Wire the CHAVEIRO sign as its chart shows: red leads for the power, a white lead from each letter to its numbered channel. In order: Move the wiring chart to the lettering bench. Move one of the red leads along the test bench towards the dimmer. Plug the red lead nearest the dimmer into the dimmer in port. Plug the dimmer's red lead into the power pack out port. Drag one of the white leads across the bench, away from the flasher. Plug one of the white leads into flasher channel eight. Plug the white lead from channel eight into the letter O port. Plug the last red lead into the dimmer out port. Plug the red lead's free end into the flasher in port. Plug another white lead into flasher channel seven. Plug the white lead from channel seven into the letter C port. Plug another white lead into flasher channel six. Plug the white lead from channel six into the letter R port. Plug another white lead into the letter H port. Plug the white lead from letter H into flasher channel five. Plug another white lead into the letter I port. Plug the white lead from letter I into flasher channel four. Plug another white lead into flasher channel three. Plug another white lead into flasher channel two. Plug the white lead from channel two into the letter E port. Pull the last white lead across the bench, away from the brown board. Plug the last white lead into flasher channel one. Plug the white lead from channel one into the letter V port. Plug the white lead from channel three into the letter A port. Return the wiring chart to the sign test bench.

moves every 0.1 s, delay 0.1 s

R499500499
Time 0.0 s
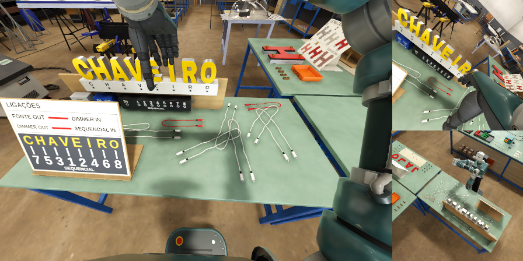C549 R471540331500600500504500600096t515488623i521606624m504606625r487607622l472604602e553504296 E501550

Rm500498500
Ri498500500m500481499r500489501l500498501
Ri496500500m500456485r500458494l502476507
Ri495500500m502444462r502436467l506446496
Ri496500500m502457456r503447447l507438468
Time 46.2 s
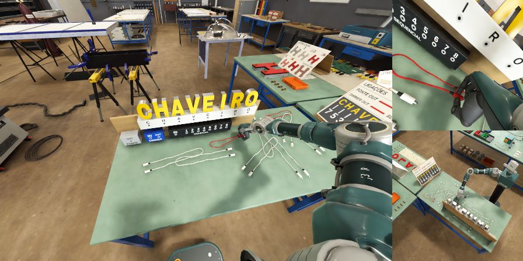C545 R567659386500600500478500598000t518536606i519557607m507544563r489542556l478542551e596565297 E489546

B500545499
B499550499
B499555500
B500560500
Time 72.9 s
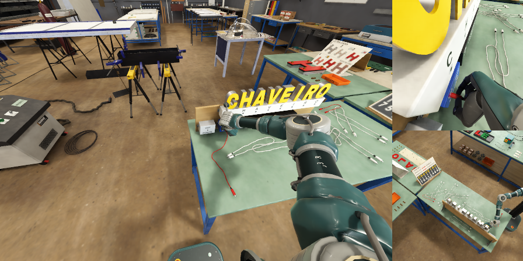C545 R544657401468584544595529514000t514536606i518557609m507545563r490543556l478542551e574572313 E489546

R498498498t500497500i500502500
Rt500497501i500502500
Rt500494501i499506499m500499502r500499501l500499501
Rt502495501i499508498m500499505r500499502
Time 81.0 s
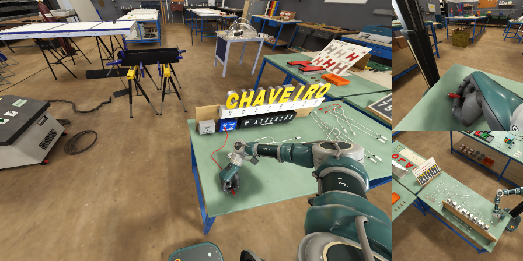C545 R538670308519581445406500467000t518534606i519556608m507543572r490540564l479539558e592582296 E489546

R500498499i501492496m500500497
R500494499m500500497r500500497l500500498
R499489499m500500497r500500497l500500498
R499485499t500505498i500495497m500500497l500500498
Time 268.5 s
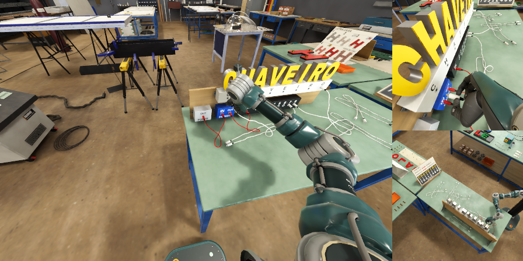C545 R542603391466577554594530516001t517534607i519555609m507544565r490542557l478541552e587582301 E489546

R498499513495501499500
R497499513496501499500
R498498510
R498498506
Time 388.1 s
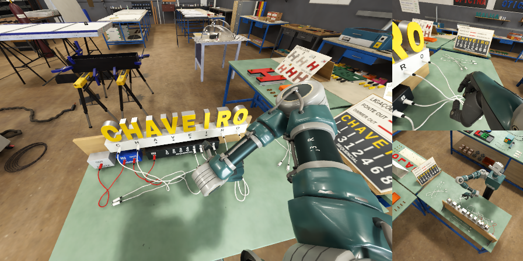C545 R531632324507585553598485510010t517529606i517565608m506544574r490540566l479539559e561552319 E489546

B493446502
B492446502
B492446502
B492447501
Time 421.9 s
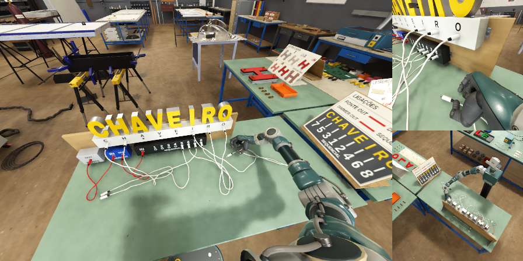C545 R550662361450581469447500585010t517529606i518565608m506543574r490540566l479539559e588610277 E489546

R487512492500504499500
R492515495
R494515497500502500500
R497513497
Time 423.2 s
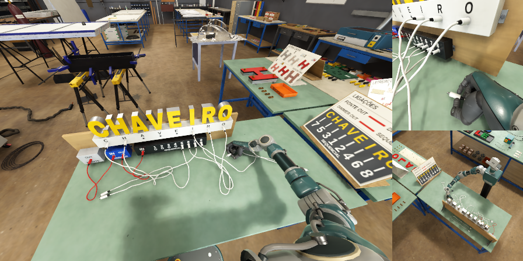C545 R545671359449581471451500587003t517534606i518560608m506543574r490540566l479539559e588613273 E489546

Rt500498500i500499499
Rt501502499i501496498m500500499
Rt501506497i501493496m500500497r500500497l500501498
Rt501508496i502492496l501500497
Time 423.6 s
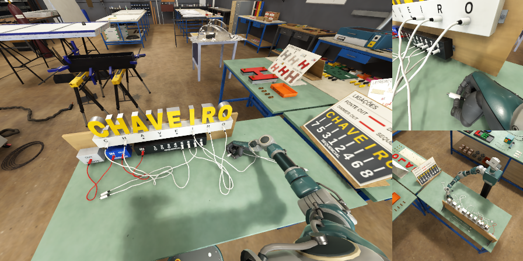C545 R545671359449581471451500587002t517533606i518557608m506543574r490540566l479539559e588613273 E489546

Rm500500497
R499501498t501508497i502492496m500500497r500500497l501500498
R499499498i501492496m500500497l500500498
R499495498m500500497r500500497l500500498
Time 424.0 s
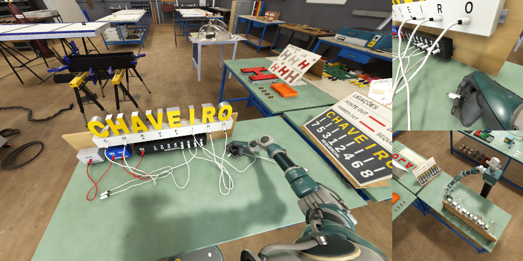C545 R545671359449581471451500587000t518535606i520556608m506543570r490540562l480539556e588613273 E489546

R499490499m500500497r500500497l500500498
R499484499t500505498i500494497m500500497l500501498
R499480499t500503499i500496498m500500497r500501497l500501498
R499474499m500501498r499501499
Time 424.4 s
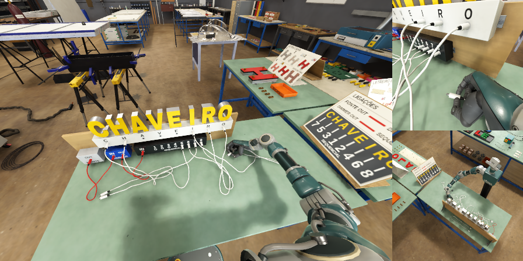C545 R545667359449581471451501587000t517535606i519556608m507544566r490540559l479539554e589612273 E489546

R499477499r499501499l500501499
R500488499r499502500l500501500
hold
R499499499
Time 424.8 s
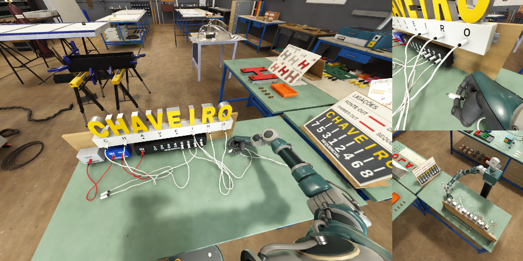C545 R545659359449581471451501587001t517535606i519556608m507544564r490541558l479541552e592609272 E489546

hold
R500495492
R502488481
R505484469
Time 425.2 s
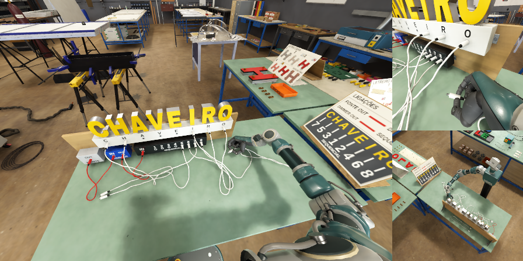C545 R545658357449581471451500587001t517535606i519556608m507544564r490543558l478541552e593609271 E489546

R506486462t501504498m500500501
R506490458t501505498i501495497m500501500r500500499
R506492457t501506497i501494496m500500499l500501499
R506493458i502493496r500500498e520476468
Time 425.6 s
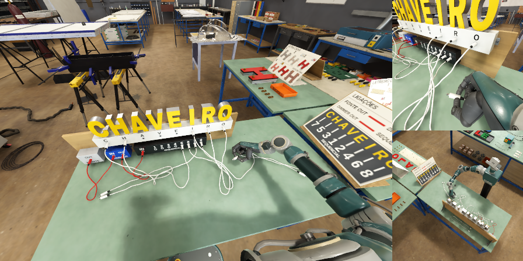C545 R548653341449581472452500588001t517535606i519556608m507545565r490543558l478541552e603602258 E489546

R506493460500499501500t501507497m500500499e517476469
R506494464t501508496i502492495r500501499l500500499e512482471
R505495468
R503496477i500491495m500500499
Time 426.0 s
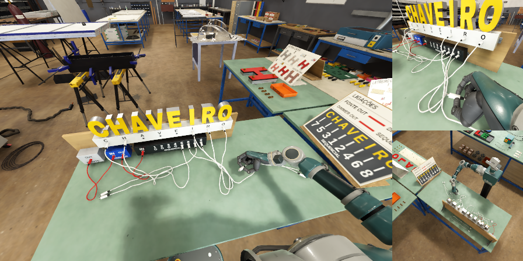C545 R551650325449581472452499588001t517535606i520556608m507545563r490543556l478542551e610592244 E489546

R501498488
Rt501507497i501492496
Rt501505498i501495497
Rt501504499i501496498m500500501l501500501
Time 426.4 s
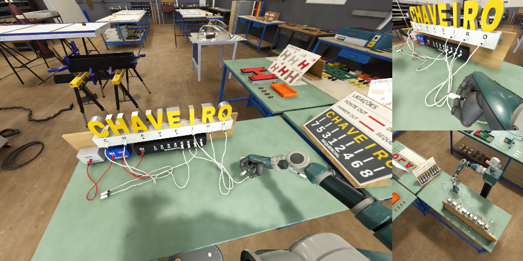C545 R552649321448581472452499588001t517535606i519556608m507545562r490543556l478542551e611591238 E489546

Rm500500502r500499501
Rl501499501 B500501500
Rr500499501 B497506500
B493517500
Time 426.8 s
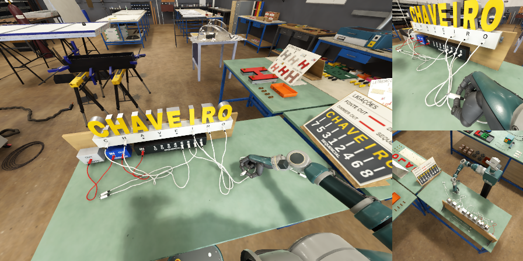C545 R551649321448581472452500587001t517535607i519556609m507545564r490542557l478541552e610591238 E489546

R498498498500500499500 B488529500
R496498497 B484541500
B481549500
B479555500
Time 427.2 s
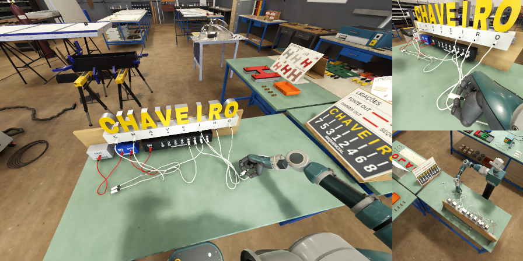C545 R550649320449581471451500587001t517535607i519556609m507545564r490542557l479541552e612590239 E489546

B477559500
B476560501
B477558501
B479553500
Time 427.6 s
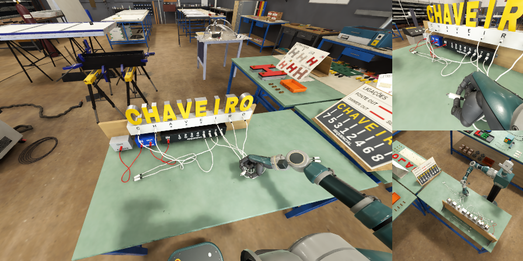C545 R551649321449581471452500587001t517535607i519556609m507545564r490542557l479541552e614590240 E489546

B482547500
B485538500
B489527500
B494515500
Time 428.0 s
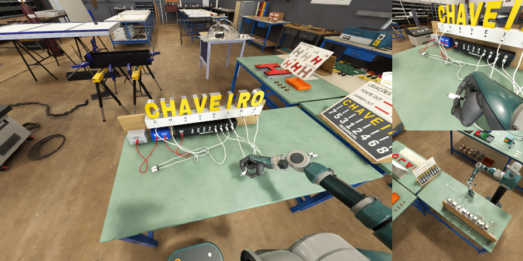C545 R552649321449581472452500587001t517535607i519556609m507545564r490542557l479541552e613591240 E489546

hold
hold
hold
hold
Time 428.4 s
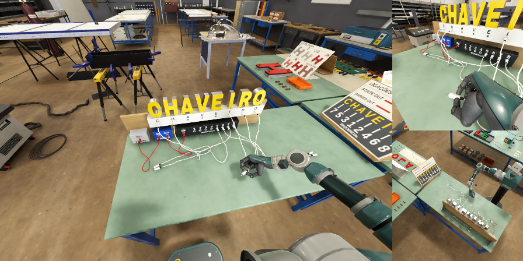C545 R552649321449581472452500588001t517535607i519556609m507545564r490542557l479541552e610591238 E489546

hold
hold
hold
hold
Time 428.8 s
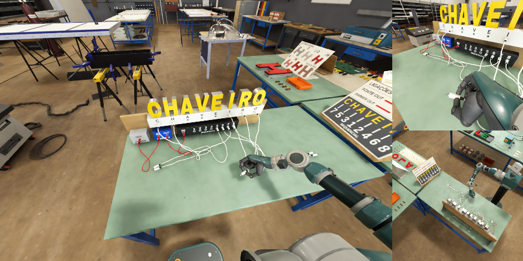C545 R552649321449581472452500587001t517535607i519556609m507545564r490542557l479541552e611590238 E489546

R497487502500504500500
R495475505501509500500
R493474508501514500500
R492479512501517501500
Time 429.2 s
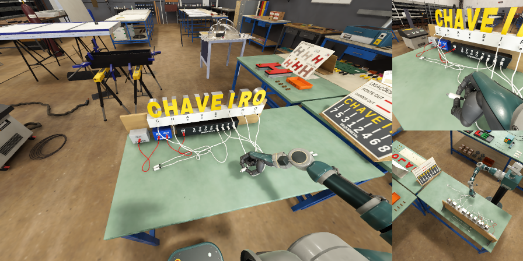C545 R551643323447581477460500592001t517535607i519556609m507545564r490542557l479541552e611588237 E489546

R491484515501518501500
R490487516502518501500
R489490516502518501500
R488492516501518501500t500504497i501495497m500500501l500500501
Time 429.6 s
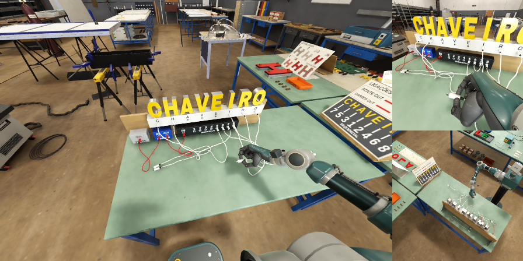C545 R547636330442581494486497599001t517535607i519556609m507545564r490542557l479541552e613584236 E489546

R488493517501519500500t500504498
R489494518502519500500
R490496519502519500500
R490498520502519500500i500496498m500500499
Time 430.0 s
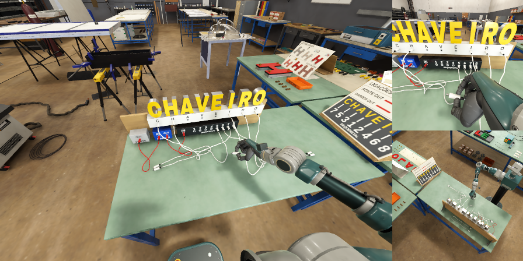C545 R543634339443581511513495599001t517534606i519556608m507545565r490542558l478541553e612586240 E489546

R489499520502519500500
R489500520502519499500t501505498i501495497
R488501520502519499500t501504498l500501499
R488502521502519499500
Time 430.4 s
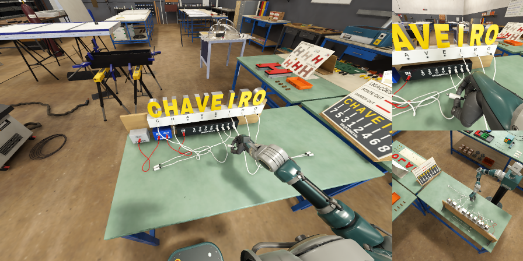C545 R539634349449581529540493591001t517534606i519556608m507545564r490542558l478541553e602607243 E489546

R489503521501519499500t501505498
R489504521501519499500m500500499r500501499
R489505521502519499500
R489506521502519499500t501506497i501494497
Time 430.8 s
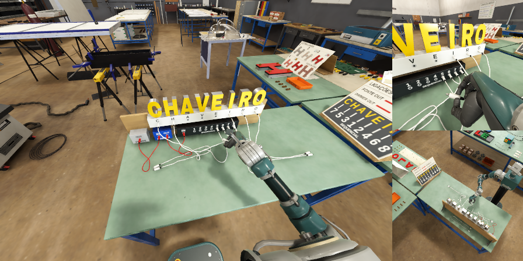C545 R535635359460581543564491576001t517534606i519556608m507545564r490543557l478542552e585624252 E489546

R489508521501519498500t501507497i501493496r500500499l501500499
R489509522501519498500t501506497i501494496m500500499
R489511523501519499500t501507497i501493496e459510524
R489513523501519499500t501508496e460506524
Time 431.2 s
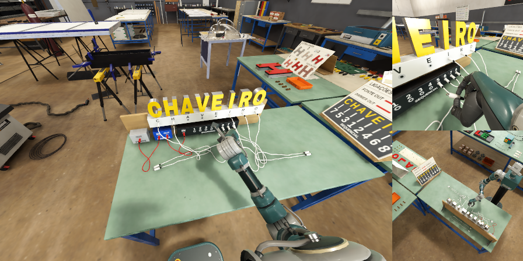C545 R531639370475580554582489556001t517534606i519556608m507545563r490543556l478542551e566634262 E489546

R489515522501519498500t501507497e459504524
R488517522501519498500t501508496e460501524
R489520522501518499500i501491495
R490523521500516499500i501492495e471492525
